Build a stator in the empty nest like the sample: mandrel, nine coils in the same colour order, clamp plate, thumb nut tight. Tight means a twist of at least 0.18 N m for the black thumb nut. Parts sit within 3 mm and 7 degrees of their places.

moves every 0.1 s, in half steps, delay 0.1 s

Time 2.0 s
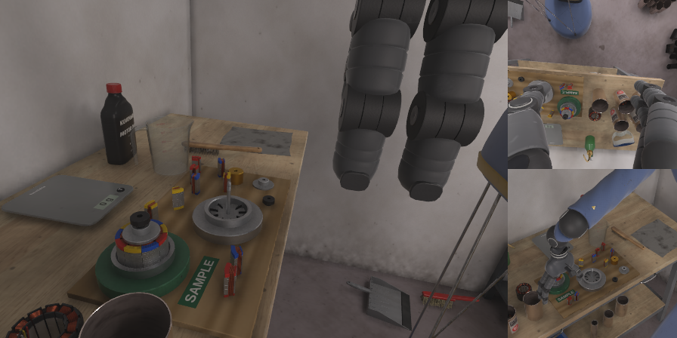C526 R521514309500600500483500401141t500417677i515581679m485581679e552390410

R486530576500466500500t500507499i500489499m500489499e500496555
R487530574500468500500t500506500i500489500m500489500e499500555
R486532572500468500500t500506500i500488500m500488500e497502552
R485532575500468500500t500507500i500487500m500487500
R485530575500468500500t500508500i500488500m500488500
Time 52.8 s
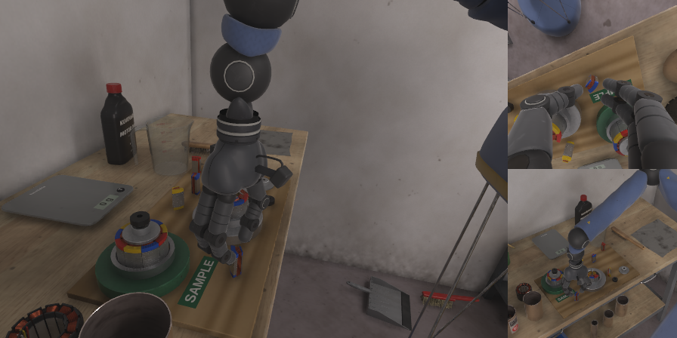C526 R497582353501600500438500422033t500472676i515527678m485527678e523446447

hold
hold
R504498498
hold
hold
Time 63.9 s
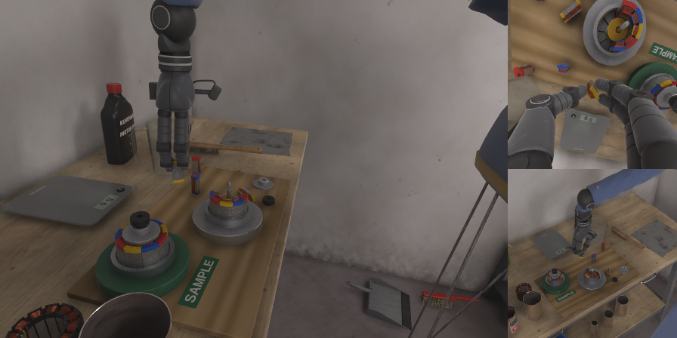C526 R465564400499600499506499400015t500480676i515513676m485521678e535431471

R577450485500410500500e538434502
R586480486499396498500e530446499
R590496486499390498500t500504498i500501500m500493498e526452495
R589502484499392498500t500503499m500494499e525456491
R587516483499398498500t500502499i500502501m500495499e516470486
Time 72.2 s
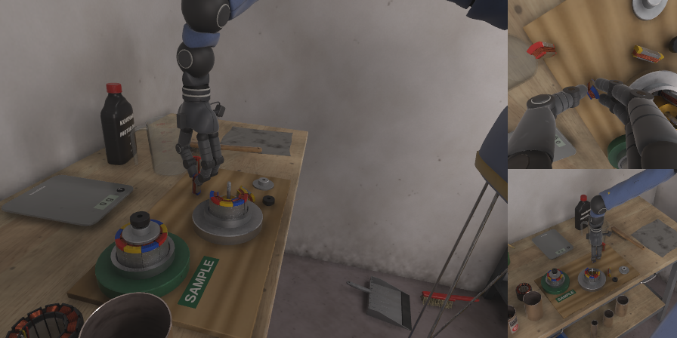C526 R471585419500600500575500434015t500480676i515513676m485522678e538443486

Rt500503499i500501500m500494498
R501484497t500502500i500502501
R501462497t500501500i500503501m500495499
R506432493500492500500e515458500
R514406487500480500500t500501499i500502501m500496499e523438496
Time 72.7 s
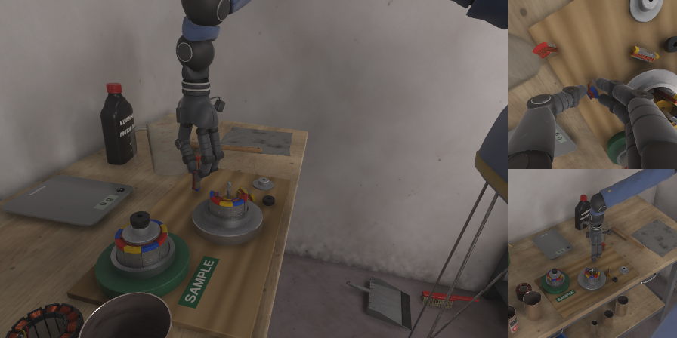C526 R471580419500600500576500435017t500479677i515515677m485522679e538441487

R528408474500456500500m500497499e524432489
R547436457499428498500i500502500e519438478
R557466446499408498500i500501500e510448469
R560486442499400498500t500503499m500496499e503458463
R560494444499400498500t500505498i500498499m500495498e502462462
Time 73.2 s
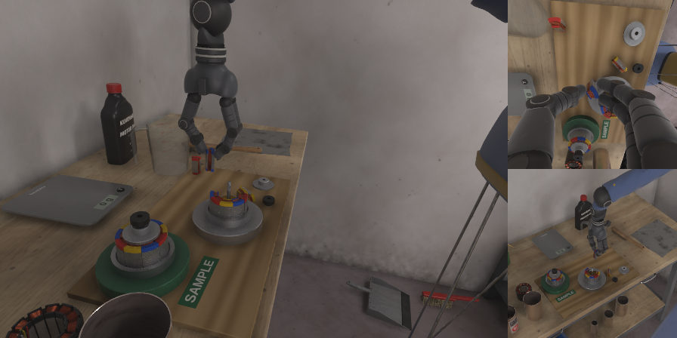C526 R481563409500600500599500488019t500478677i515517678m485522679e544424482

R559500447499402498500t500506498i500497499m500494498e500468461
R550500456499418498500e498476466
R537504466499440498500m500493498e495488474
R523506479500466500500e496498486
R511504491500486500500e497504497
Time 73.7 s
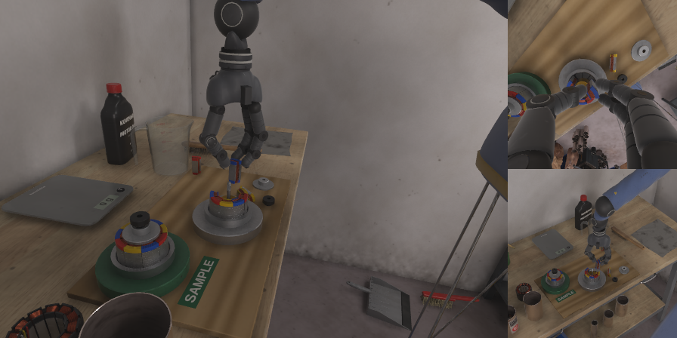C526 R493565398501600501582499557016t500480676i515514677m485522678e544415473

Rt500504499m500494498e498504501
hold
hold
Rt500503499i500501500m500495498
hold
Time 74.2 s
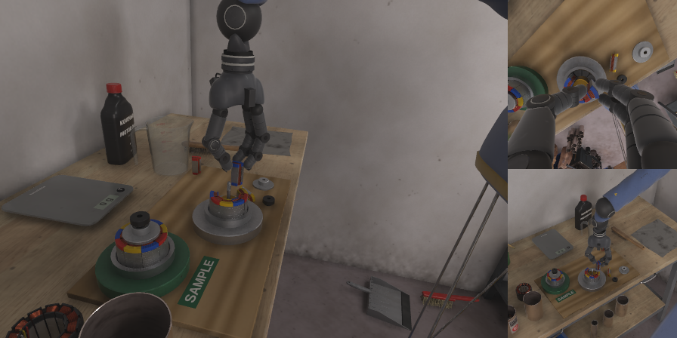C526 R494565398501600500581499559016t500479676i515514677m485522678e544415472

hold
R503496497
Rt500504499i500499500m500494498
Rm500493498
hold
R501498497m500494498
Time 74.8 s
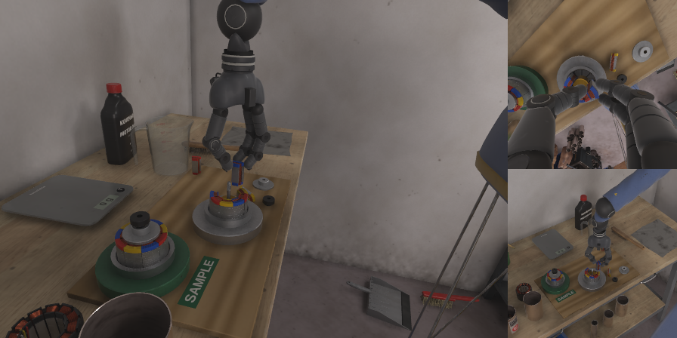C526 R494565398501600500581499559016t500479677i515514677m485522678e544414472

R500502496503500503500t500503499i500501501m500495499
R502506495505500506500
R502516495504500505500t500502499
R501524497i500501500m500496499
R502528499t500501500i500501500
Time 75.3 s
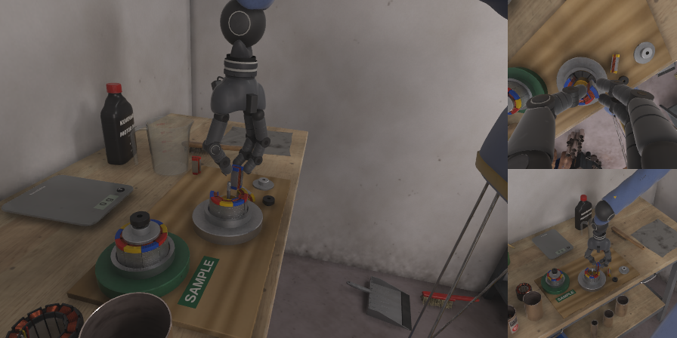C526 R494568397499600503581499559017t500479677i515515678m485522679e543415469

R501526497
R502520495i500501500
R504516494m500497499e486534513
R502514495i500501500e486540517
R501514497e488538517
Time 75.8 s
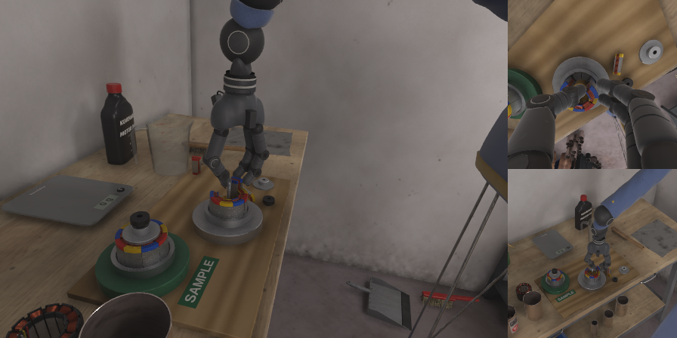C526 R494574397499600503581499559019t500478677i515516678m485522679e540421470

R501514497m500498499
R503514497
R503512497
R503510497t500502499m500497499
R501506497m500496499
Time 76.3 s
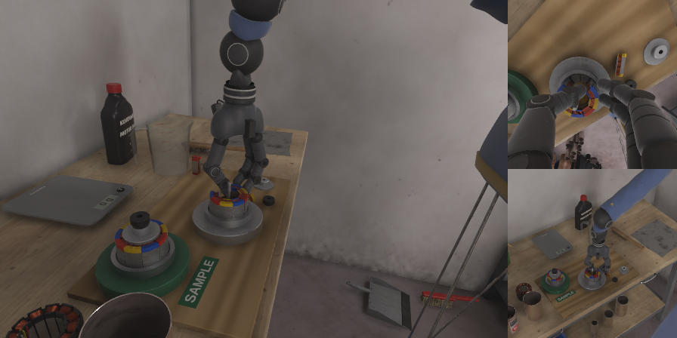C526 R494579397499600503581499559019t500478677i515517678m485522678e537427472

Rt500502499i500499500
Rt500504499i500498499m500494498
Rt500505498i500497499m500493498
Ri500497499
hold
Rt500503499i500499500m500496499
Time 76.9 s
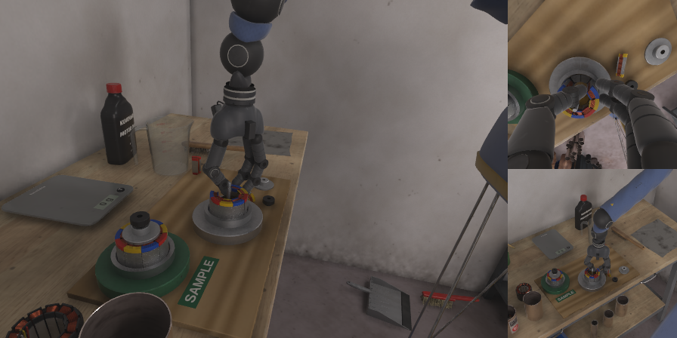C526 R494579397498600503581500559016t500479676i515514677m485522678e537428472

Rt500500501i500501500m500499500
Rt500498500i500503500m500502500
Rt500497500i500505500m500503500
R500486500t500495500i500506500m500504500
R499460503t500493501i500509501m500505500
R485452526499496498500i500508501m500502500
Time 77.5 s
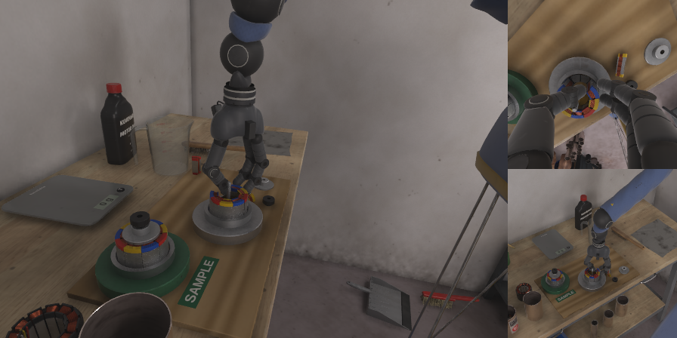C526 R494579397499600503581499559023t500477676i515518677m485525679e537427472

R461468564497490499500i500506501
R442488594497486499500e521530576
R435496604497486499500e517542578
R435500604497486499500e517552576
R436498601500486500500e515540559
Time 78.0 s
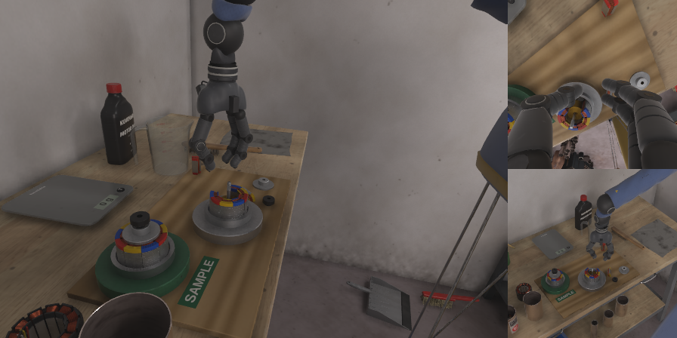C526 R483572415500600501575500566033t500472677i515526678m485527679e544428486

R438498600501484502500e513546553
R439500598501484502500e509546544
R449514582501488502500
R466528555503494501500
R484526527503496501500
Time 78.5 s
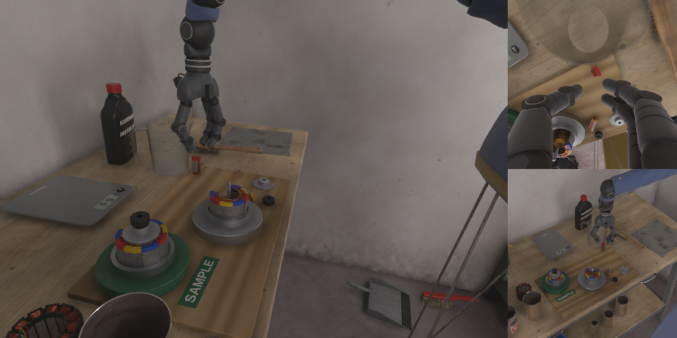C526 R467573441500600499566501575033t500472677i515526678m485527679e547438499

R494512507
hold
hold
R501512497e495528509
R499528498e492552517
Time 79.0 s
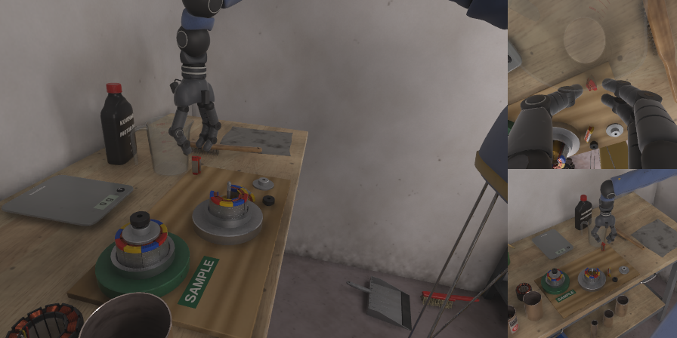C526 R464577445500600500564500576033t500472677i515526678m485527679e547440500

R500536500500498500500e490552511
R497530499
R500514496
hold
hold
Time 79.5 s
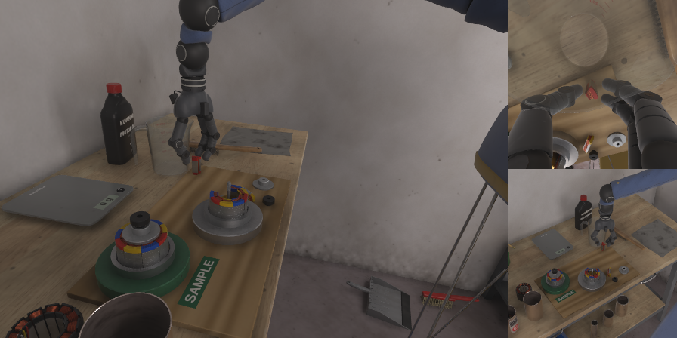C526 R464585446500600500564500577033t500472677i515526678m485527679e545449501

R504498498
hold
hold
hold
R501498497
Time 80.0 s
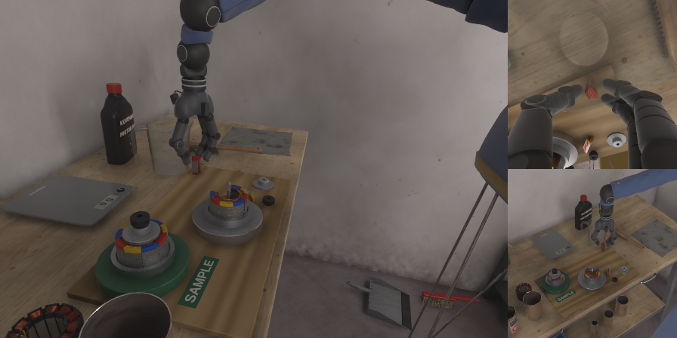C526 R464585446500600500564500577033t500472677i515526678m485527679e545449502

hold
hold
hold
R500496500500502500500
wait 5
R503496497
hold
hold
hold
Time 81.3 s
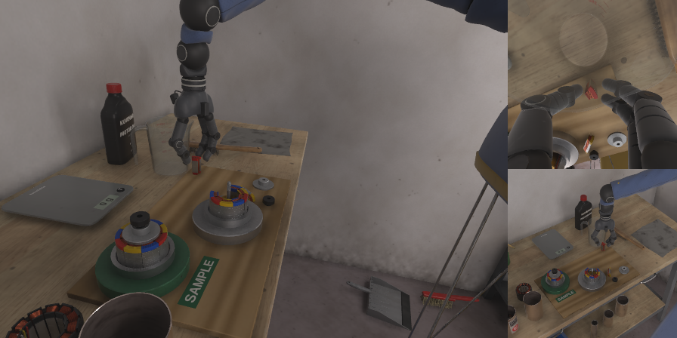C526 R464585446500600500564500576033t500472677i515526678m485527679e545449502

Rt500505500i500496501m500494500
hold
Rt500505500i500495500m500494500
Rt500502499i500498499m500498499
Rt500505499i500496499m500496499
Rt500507498i500494498m500494498
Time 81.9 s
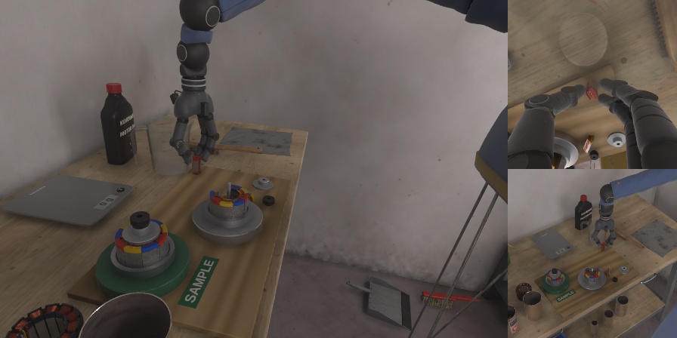C526 R464585446500600500564500576022t500477676i515521678m485522678e545449502

Rt500508498m500493498
Ri500495499m500492498
hold
Rt500506498
Rm500491497
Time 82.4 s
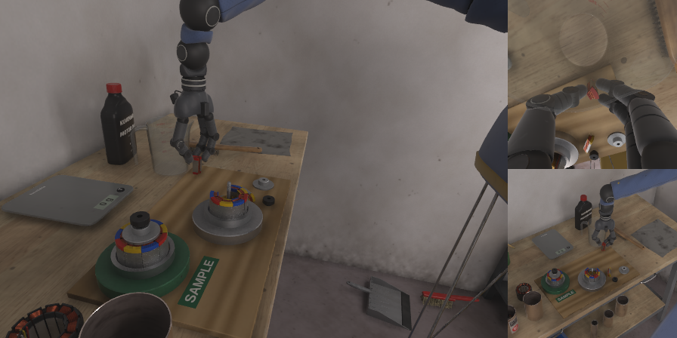C526 R464585446500600500564500576016t500480676i515515676m485522678e545449502

Rm500492498
R501484497t500505499m500493498
R501460497t500504499i500501500
R505432491502498499500t500503499
R511410480502494499500i500502500m500494498
R522410455502488499500t500502499
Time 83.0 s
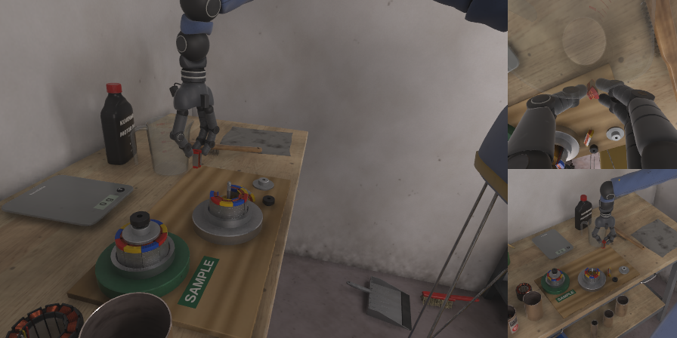C526 R464578446500600500564500577016t500480676i515515676m485522679e547445502

R535432427501482497500
R544462408501476497500t500503499m500493498e489470466
R548484402501474497500t500505498i500499500m500492498e483480462
R551496398499474498500t500506498i500498500e477490460
R553498397499472498500e477492458
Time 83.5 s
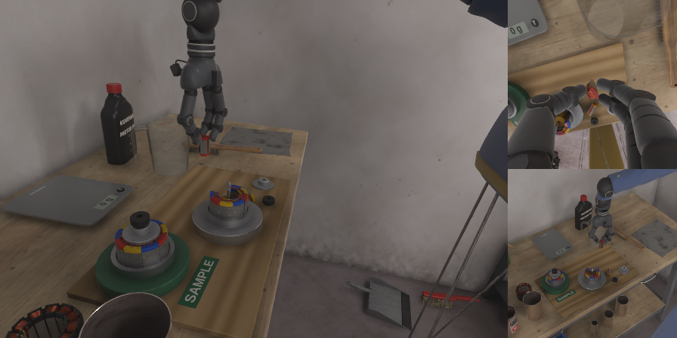C526 R473563427500600501550499587018t500479676i515516677m485521678e546434495

R551496398499472498500m500492497
R550498401500474500500m500493497
R543502415500478500500t500504499i500501500m500493498
R533506437499484498500t500503499m500494498
R519506463497490499500
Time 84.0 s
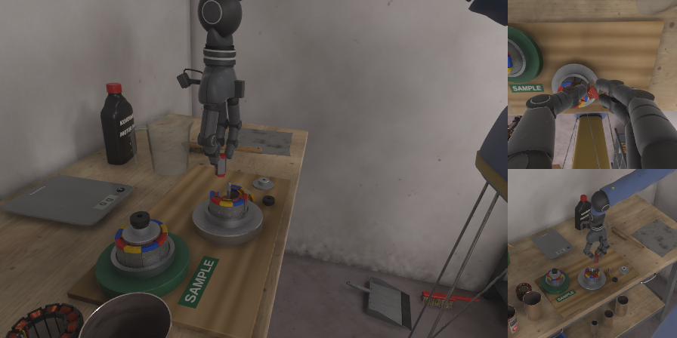C526 R485564402500600502528498596016t500479676i515514676m485521678e540431483

R509502485
hold
Rt500504499m500493498
hold
R500498496
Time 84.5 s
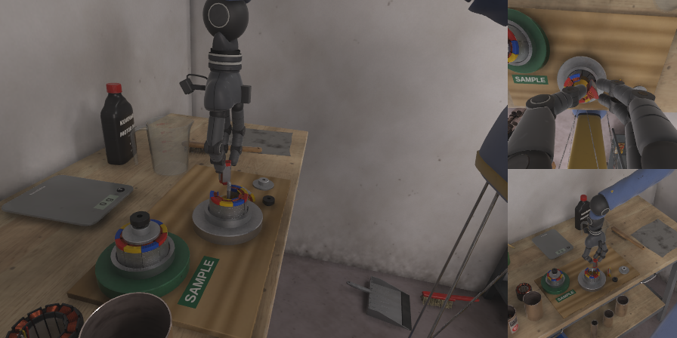C526 R488565397500600501524499597017t500479676i515515677m485521679e539432481

R501502497501502502500
R502512499m500494498
R504522498i500501501
R503526497t500503499
R501526497m500495499
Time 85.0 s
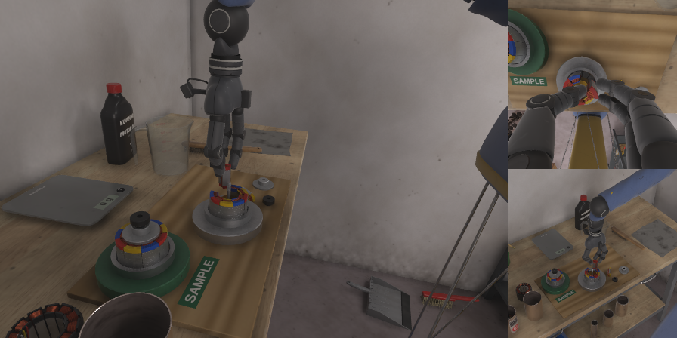C526 R488568397500600501524499597017t500479677i515515677m485521679e538434481

R503524497e493516499
R503520497i500501500e495512498
R502514495t500502499
R503510497m500496498
R504508498t500501499i500501500
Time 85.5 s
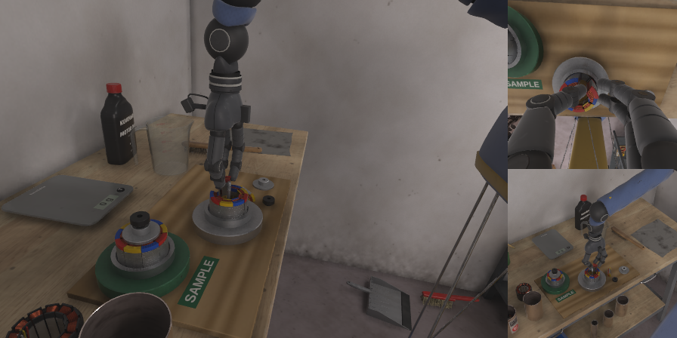C526 R488574397500600501524499597018t500479677i515517677m485521679e536437480

Rt500503499m500495498
Rt500505498i500499499m500494498
Rt500508498i500496499m500492498
hold
Rt500503499i500499500m500496499
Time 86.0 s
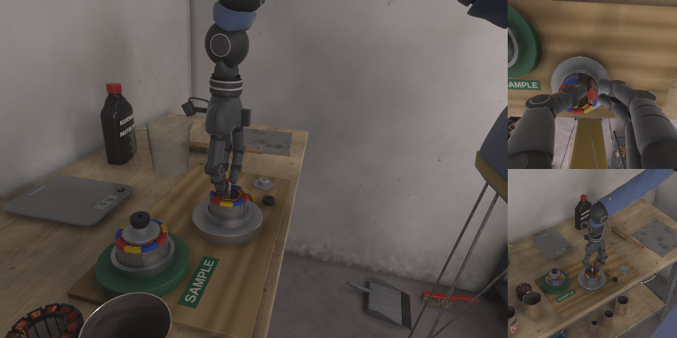C526 R488576397500600501524499597018t500479676i515516677m485521678e536438480

Rt500499500i500503501m500499500
Rt500497500i500505501m500501500
Rt500496500i500505500m500502499
R501486497t500496500i500505500m500504499
R501466497499500498500t500496500i500507500
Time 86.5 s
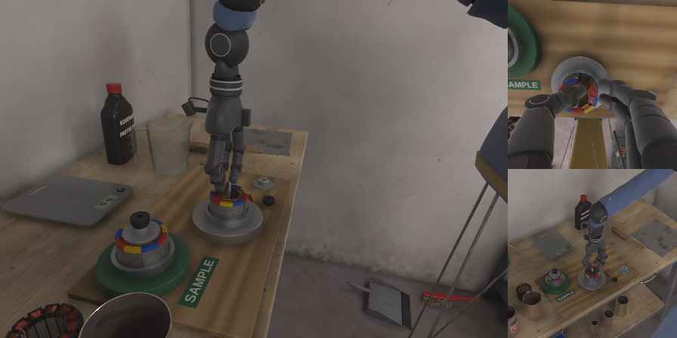C526 R488576397500600501524499597021t500477676i515518677m485523679e536438480

R510458513499516498500t500497500i500506501m500503500
R526466539498544496500
R539484563497568497500i500503501
R547504580497582497500e546530598
R543530571499574498500i500501500e536540580
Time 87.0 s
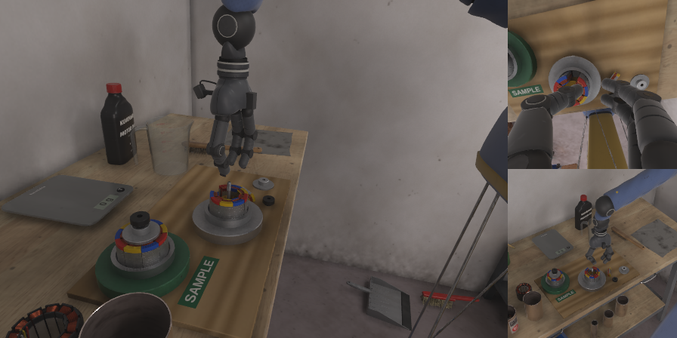C526 R493569405501600499551500586031t500472677i515525678m485526678e543437491

R529558546499552498500e516550550
R516570521501528497500e498554525
R506558504502510499500
R504536498
R503514497
